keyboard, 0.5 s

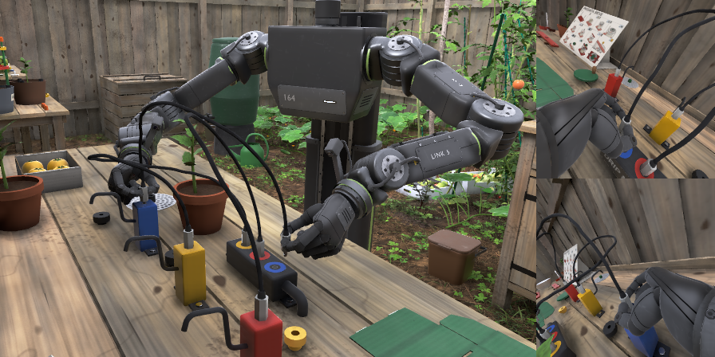R -210 290 775, 67 42 -62, -65 -9 -76, 1, tips 16 30 89, 16 49 91, 6 38 53, -9 37 47, -19 36 43. L 23 303 626, -87 49 3, 1 -6 100, 2, tips 15 -28 90, 15 -49 91, 6 -37 53, -9 -36 47, -18 -35 43. Base. Camera 391, 1 31 95, 100 -2 0

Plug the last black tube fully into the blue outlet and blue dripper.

R> a1 r9 i2 l1 z5 thumb -1 -18 7 index -3 19 10 L> x2
